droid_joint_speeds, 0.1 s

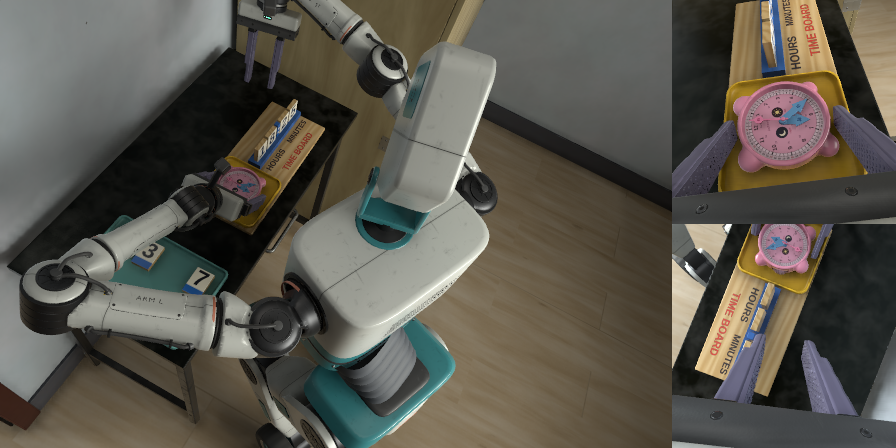R joints 106 2 -87 20 -70 112 -105, 576 -101 195, -20 24 -95, 77 64 0, 44. L joints 109 53 -123 129 -111 23 24, 430 47 41, 33 -65 -68, -89 -46 0, 115. Torso joints 196. Base. Camera -150 453 1072, 31 -45 -84, -61 -77 19

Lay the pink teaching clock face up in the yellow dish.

[0.00, 0.01, 0.00, 0.02, 0.00, -0.01, 0.01, 0.66, 0.37, 0.13, 0.00, 0.11, 0.64, 0.12, -0.40, 0.10, 0.003, 0.000, 0.000, 0.00]
